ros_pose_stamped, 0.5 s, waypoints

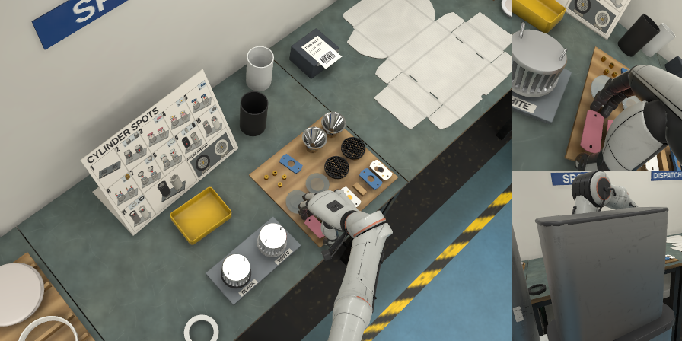R 365 -483 22, 1 -1 -100, 96 -28 1, 75, tips 22 19 176, 34 114 178, 9 115 178, -14 57 94, -31 56 85. Base. Camera 156 124 1566, 27 -36 -89, -75 -66 4
pose: {position: {x: 0.3645, y: -0.4833, z: 0.0216}, orientation: {x: 0.802, y: 0.598, z: 0.003, w: 0.007}}
gripper: {position: 0.0746}
thumb: {thumb_x: 0.0216, thumb_y: 0.0187, thumb_z: 0.1764}
index: {index_x: 0.0338, index_y: 0.1144, index_z: 0.1779}
middle: {middle_x: 0.0091, middle_y: 0.1148, middle_z: 0.1778}
ring: {ring_x: -0.0139, ring_y: 0.0573, ring_z: 0.0940}
little: {little_x: -0.0306, little_y: 0.0557, little_z: 0.0848}
base: {forward: 0.0000, left: 0.0000, turn_left: 0.000}

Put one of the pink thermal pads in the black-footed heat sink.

pose: {position: {x: 0.3643, y: -0.4834, z: 0.0215}, orientation: {x: 0.801, y: 0.598, z: 0.002, w: 0.007}}
gripper: {position: 0.0529}
thumb: {thumb_x: 0.0217, thumb_y: 0.0258, thumb_z: 0.1766}
index: {index_x: 0.0339, index_y: 0.1088, index_z: 0.1780}
middle: {middle_x: 0.0090, middle_y: 0.1072, middle_z: 0.1780}
ring: {ring_x: -0.0139, ring_y: 0.0573, ring_z: 0.0920}
little: {little_x: -0.0302, little_y: 0.0556, little_z: 0.0844}
